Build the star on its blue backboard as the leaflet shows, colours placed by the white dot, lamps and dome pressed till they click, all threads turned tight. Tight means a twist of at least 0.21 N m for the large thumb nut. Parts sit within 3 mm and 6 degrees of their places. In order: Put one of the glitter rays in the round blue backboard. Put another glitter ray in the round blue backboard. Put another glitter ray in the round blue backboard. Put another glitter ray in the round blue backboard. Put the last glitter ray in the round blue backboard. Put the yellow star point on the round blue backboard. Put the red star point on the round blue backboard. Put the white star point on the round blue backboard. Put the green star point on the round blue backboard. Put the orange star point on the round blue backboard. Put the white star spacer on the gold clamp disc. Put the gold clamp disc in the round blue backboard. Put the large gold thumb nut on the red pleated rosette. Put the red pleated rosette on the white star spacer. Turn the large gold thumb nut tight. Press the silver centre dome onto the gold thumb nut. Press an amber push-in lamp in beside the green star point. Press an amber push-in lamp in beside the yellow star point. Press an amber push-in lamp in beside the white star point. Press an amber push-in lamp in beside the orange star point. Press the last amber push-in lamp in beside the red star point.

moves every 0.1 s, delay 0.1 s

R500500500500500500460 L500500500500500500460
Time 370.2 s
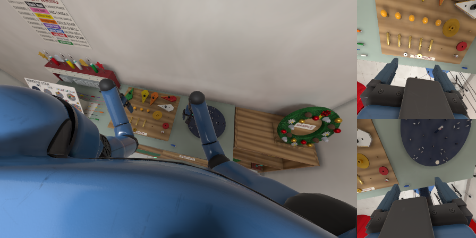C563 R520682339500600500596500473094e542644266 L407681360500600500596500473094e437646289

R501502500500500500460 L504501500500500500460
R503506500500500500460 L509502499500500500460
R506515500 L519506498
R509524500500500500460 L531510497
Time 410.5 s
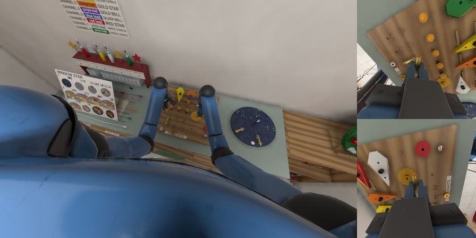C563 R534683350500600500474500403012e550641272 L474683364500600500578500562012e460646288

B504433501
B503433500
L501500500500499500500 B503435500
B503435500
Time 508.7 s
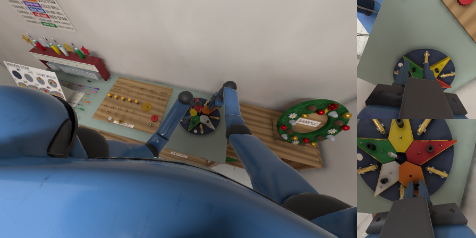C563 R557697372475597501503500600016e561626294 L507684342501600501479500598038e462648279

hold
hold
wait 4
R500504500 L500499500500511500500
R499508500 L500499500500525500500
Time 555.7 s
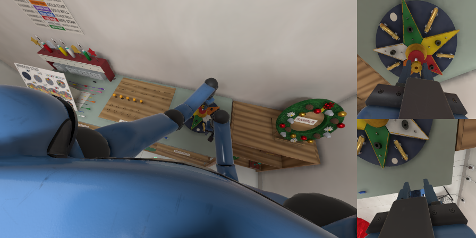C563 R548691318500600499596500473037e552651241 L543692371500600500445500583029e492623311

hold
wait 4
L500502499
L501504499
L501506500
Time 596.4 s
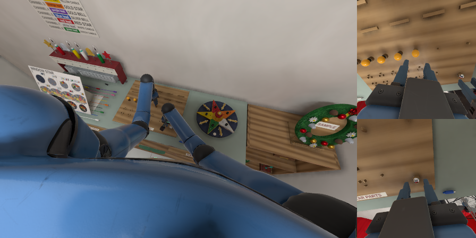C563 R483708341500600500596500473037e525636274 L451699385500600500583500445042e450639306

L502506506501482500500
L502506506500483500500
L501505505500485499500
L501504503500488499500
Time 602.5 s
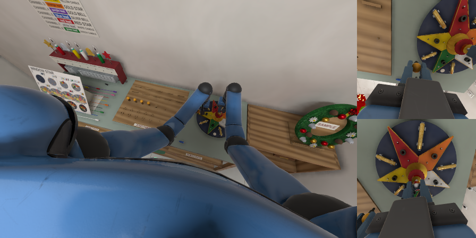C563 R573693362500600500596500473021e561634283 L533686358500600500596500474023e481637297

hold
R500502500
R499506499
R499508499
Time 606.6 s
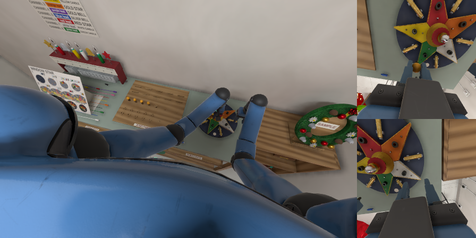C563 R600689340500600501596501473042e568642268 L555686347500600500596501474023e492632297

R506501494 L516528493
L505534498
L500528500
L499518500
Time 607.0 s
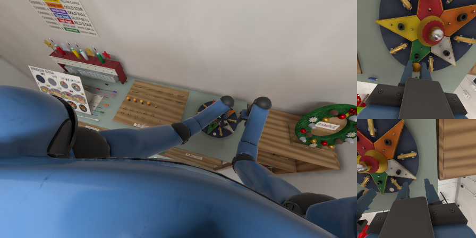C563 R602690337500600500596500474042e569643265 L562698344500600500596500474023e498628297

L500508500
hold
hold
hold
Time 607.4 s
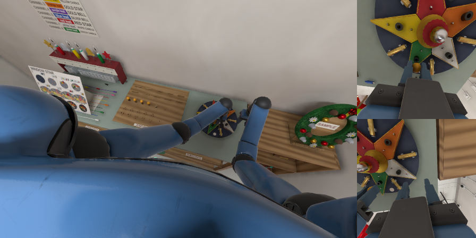C563 R602690337500600500596500473042e569643265 L562701344500600500596500474023e498627297

L499500500
hold
R500499500
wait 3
L500503499499499500500
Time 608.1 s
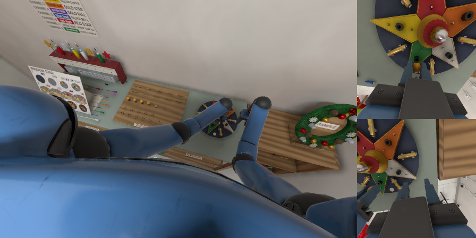C563 R602689337500600500596500473042e569643266 L561701344500600500596500474023e498627297

L500507499499499499500
L500508499
L500509499
L501510499
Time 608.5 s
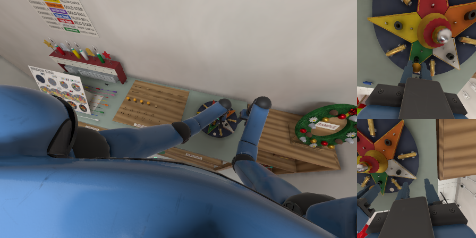C563 R602689337500600500596500473042e569643265 L561704344501600499597499475023e498627297

L500511499
L500511500
L499511499
L499511499
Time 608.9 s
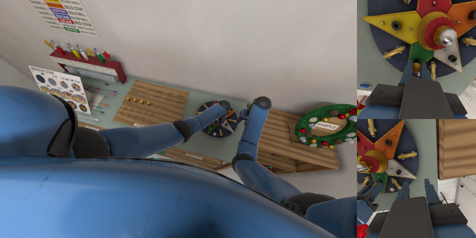C563 R602689337500600500596500473042e569643266 L562707344501600499597499475023e500625299

hold
hold
hold
hold
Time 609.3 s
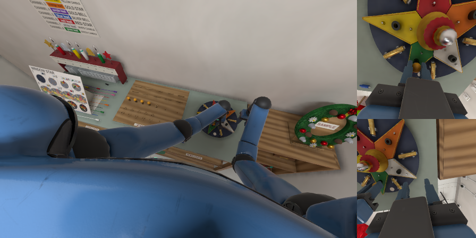C563 R603689338500600500596500473042e569643266 L562707345501600500597499475023e501625300

L499508499
L500505499
L500501499
L500498499
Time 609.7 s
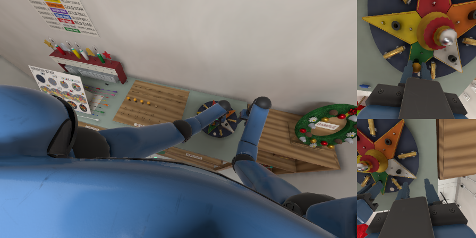C563 R602689337500600500596500473042e569643266 L562707344501600500597499475023e500626299

hold
hold
L500498499
hold
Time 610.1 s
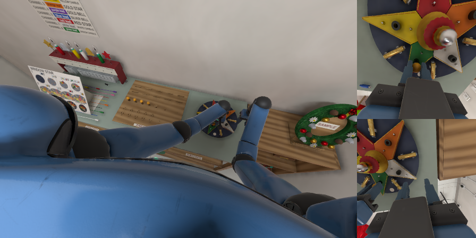C563 R602689337500600500596500473042e569643265 L562707344501600500597499475023e499626298

hold
L500498499500501500515
hold
hold
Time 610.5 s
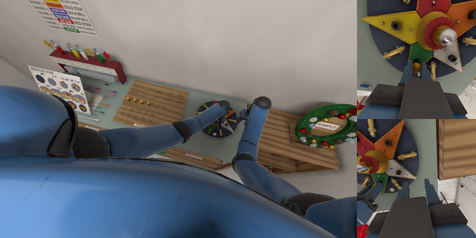C563 R602689337500600500596500473042e569643265 L562707343501600499597498474023e499626298

hold
hold
hold
hold
hold
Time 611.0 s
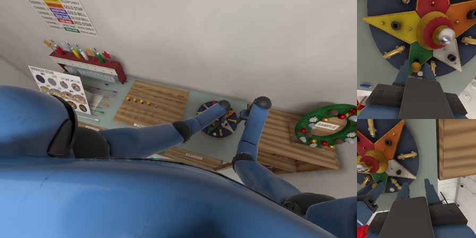C563 R602689337500600500596500473042e569643265 L562707344501600499597499474038e499626298

L499497500
L500491500500499500500
L500481501500499500505
L500471500
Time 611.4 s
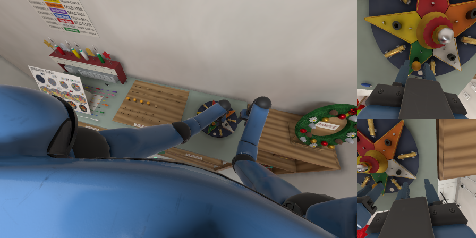C563 R602689337500600500596500473042e569643265 L562705343501600499597499474038e498627297

R497499500 L494469501
R491500502500501500500 L485473503
R482500505 L472481506
R471500508 L458490509
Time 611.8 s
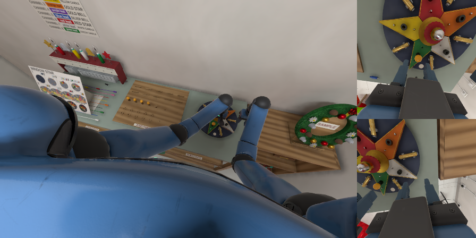C563 R599689338500600500596500473042e567643266 L557691345502600500597498474043e492633295

R461500510 L450496511
R455500512 L447499512500500501500
R452499513 L447501512
R452499513 L448501512
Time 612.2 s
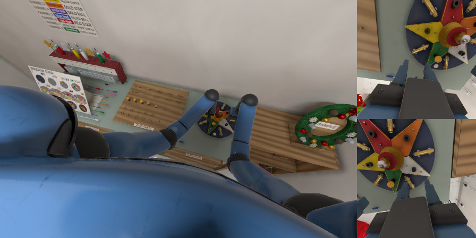C563 R585690342500600500596500473042e563644266 L539689349501600500597499475043e482639293

R453500512 L451500511
R453500512 L455500510500500502500
R454500512 L463501508
R459500512 L476500505
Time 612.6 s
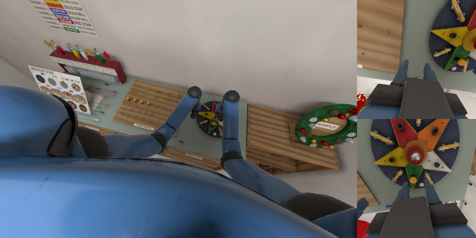C563 R564689348500600500596500473042e556643269 L517689354500600500597500474043e471644290

R468500509 L487500503
R479500505
R489499503
R496499501
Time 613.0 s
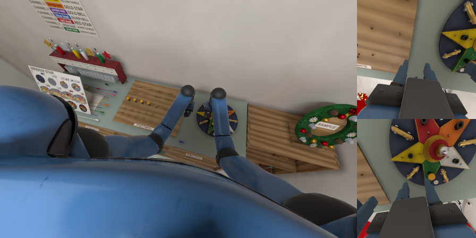C563 R549690352501600500596499473042e552642272 L510690356500600500597500474043e468645289

hold
hold
hold
B500502500
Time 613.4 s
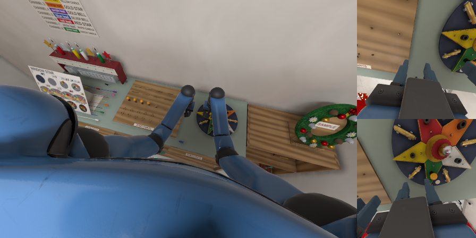C563 R548689352500600500596500473042e551641273 L510689356500600500597500474043e468644290

B500507500
B500515500
B500522500
B500529500
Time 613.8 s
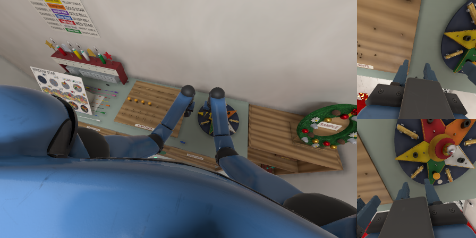C563 R547690352500600500596501473042e550641273 L510689356499600500597501474043e466644290

B500536501
B500543500
B500547500
B500551500
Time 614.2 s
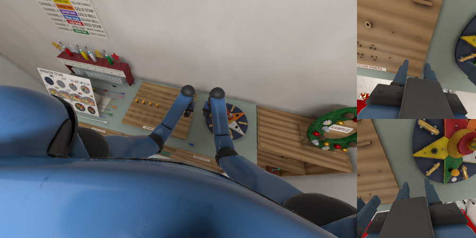C563 R548690352500600500596500473042e553641272 L510689356499600500597501474043e470644289

B499555500
B499558500
B500560501
B500561501
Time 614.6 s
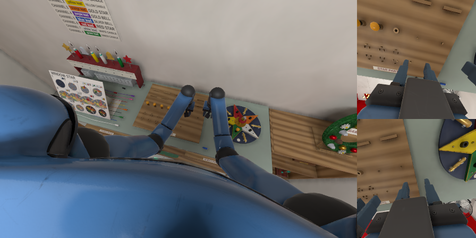C563 R548690352500600500596500473042e554641272 L510689356499600500597501474043e471644289

B500561500
B500559500
B500556500
B500554500
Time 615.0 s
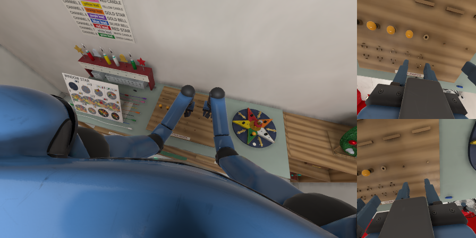C563 R548690352500600500596500473042e555641272 L511690356500600500597500474043e471644289

L501499499 B500550500
B499545500
B499539500
B500533500
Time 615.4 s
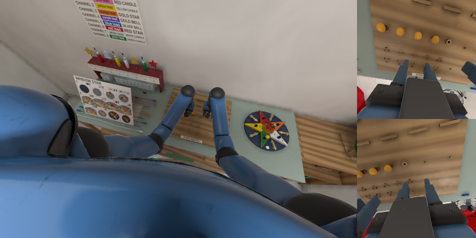C563 R548689352500600500596500473042e554641272 L511689355500600500597500474043e471644289

B500526500
B500519500
B500511500
hold
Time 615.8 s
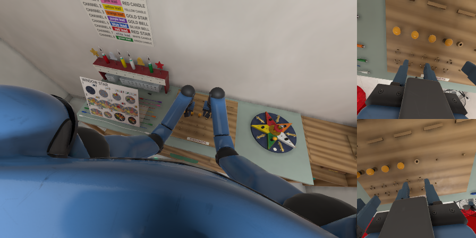C563 R548689352500600500596500473042e552641272 L511689356500600500597500474043e469644289

hold
hold
hold
hold
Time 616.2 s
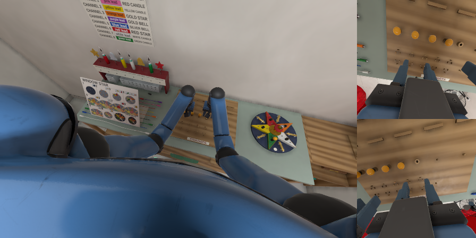C563 R548690352500600500596500473042e550641273 L510689356499600500597501474043e467645290

hold
hold
hold
hold
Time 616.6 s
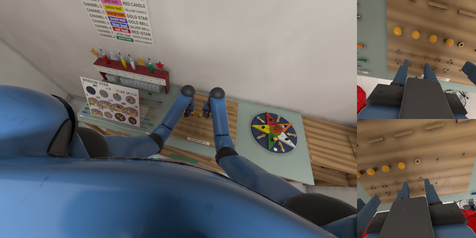C563 R548689352500600500596500473042e551641272 L510689356500600500597500474043e468644289

R498503503 L498502503
R495507507 L494504507
R490513513 L489508515
R486518519 L485513522
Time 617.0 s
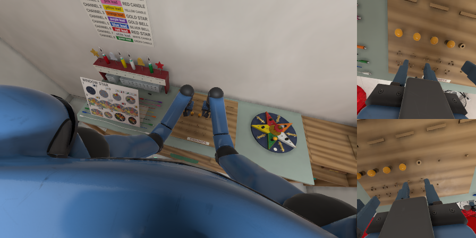C563 R546692354500600500596500473042e550641274 L508691358499600500597500475043e467644291

R485521522 L481517527
R485520521500499500500 L479518529500501500500
R489514515 L481516528
R494508508 L483514523
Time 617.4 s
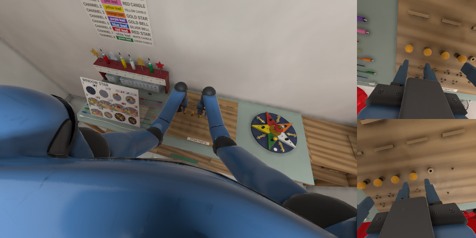C563 R540701363500600499596500473042e548634284 L499699371500600499596500474043e466641299

R497503503 L488509516
L493504509
L497502503
hold
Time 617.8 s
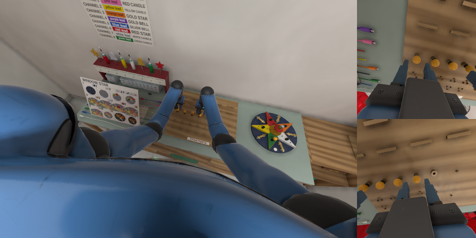C563 R539702364500600500596500473042e547633286 L496702376500600499596500474043e466639303

hold
hold
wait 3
R500505500 L501504501501501499500
R500510501 L502509501
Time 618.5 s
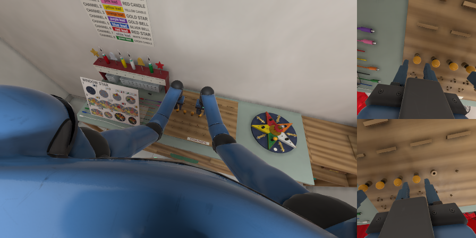C563 R539702364500600500596500473042e547633286 L496703377500600500596500474043e466639302

R500515501 L501515501
R500519501 L501519501
R500517500 L500516501
R500511499 L500510500
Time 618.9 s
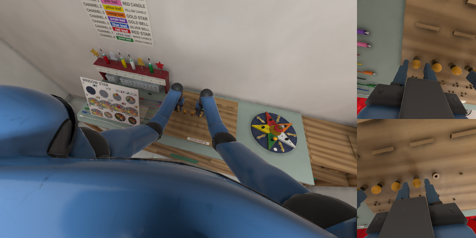C563 R539709365500600500596500473042e547632288 L496709377500600500596500473043e466639303

R500505499 L500505499
R500501500
hold
R500499500500500500460 L500499500500500500460
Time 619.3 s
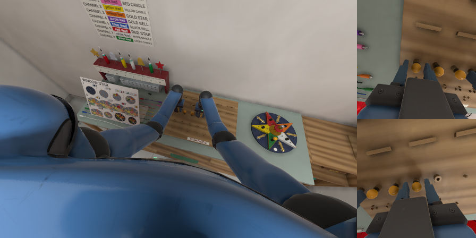C563 R539712365500600500596500473042e547631289 L496712377500600501596500473043e466639304

R500499500500500500460 L500500500500500500460
R500500500500500500460 L500500500500500500460
L500500500500500500466
R500499500500500500468
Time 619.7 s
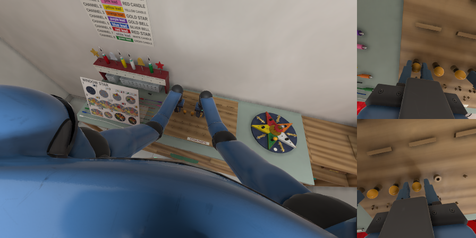C563 R539712365500600500596500473032e547631288 L496712377500600500596500473024e466638304

hold
hold
hold
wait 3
R500494499 L500494499
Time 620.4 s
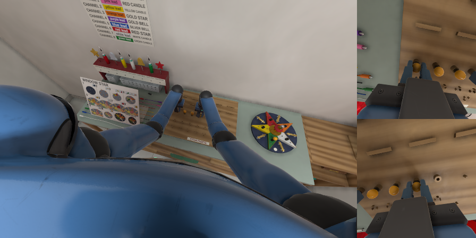C563 R539712365500600500596500473022e547631288 L496712377500600501596500473023e466638304

R500487499 L500487499
R500479500 L500478500
R501472499 L501472500
R506471494 L506471496
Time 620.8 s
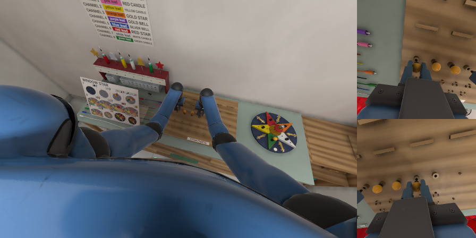C563 R539705365500600500596500473022e547632287 L496705377501600501596500473023e466639303

R513472488 L512472490
R522473479 L521473483
R529474474 L528473478
R531478472500501500500 L530475477
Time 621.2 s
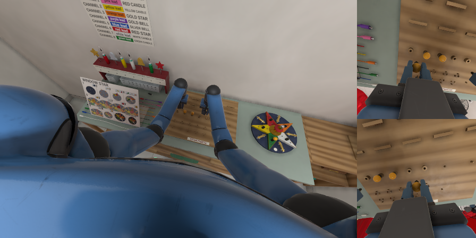C563 R546692358500600500596500473022e550637280 L503692371501600501596500473023e468640300

R528481475 L527480479499500500500
R520487482 L519487485
R512493490499500500500 L511492492499500500500
R505497496 L504496497
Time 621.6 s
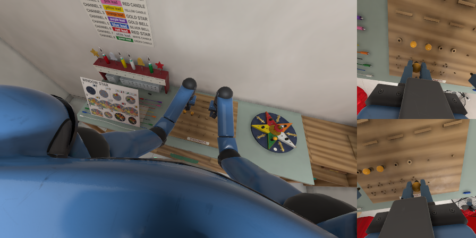C563 R557685349500600501596501473022e554643271 L513684364500600500596500473023e471641297

R501499499
hold
L500500500
hold
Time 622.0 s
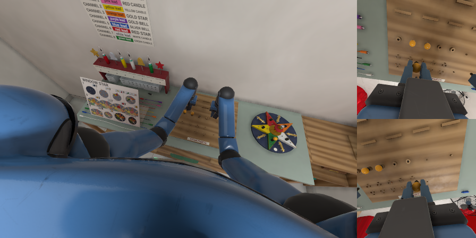C563 R557684348500600500596500473022e554643270 L514684363500600500596500473023e472640297

hold
hold
R501500500
hold
hold
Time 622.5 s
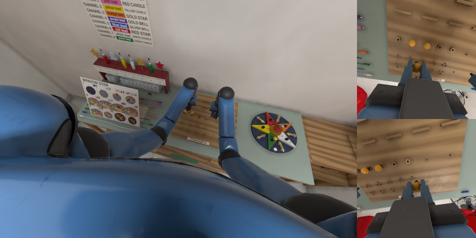C563 R557684348500600500596500473022e554643270 L514684363500600500596500473023e472640297

hold
B500499500
B500494500
B500488500
B500481500
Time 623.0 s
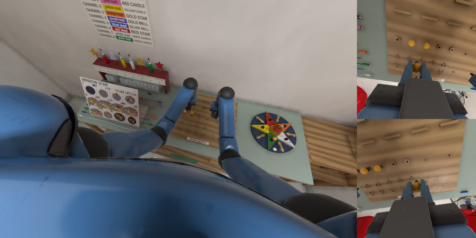C563 R558684348500600500596500473022e555643270 L514684363501600500596499473023e472640297

B500475500
B500469501
B500464501
B500459500
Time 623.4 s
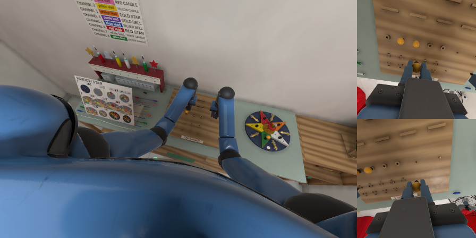C563 R558684348500600500596500473022e553643271 L514684363500600500596500473023e470640297

B500455500
B500451501
B500447501
R501500499 B500443500
